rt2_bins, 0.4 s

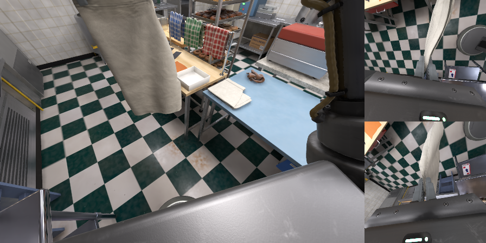R 607 -36 1459, 25 29 -92, -96 -5 -28, 6. L 600 120 1452, 28 -4 -96, -96 -5 -28, 7. Base. Head -14 52. Camera 124 -17 1497, 60 -15 -78, -25 -97 0

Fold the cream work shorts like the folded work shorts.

0 128 127 128 128 128 128 241 128 127 128 128 128 128 238 128 128 143 128 128
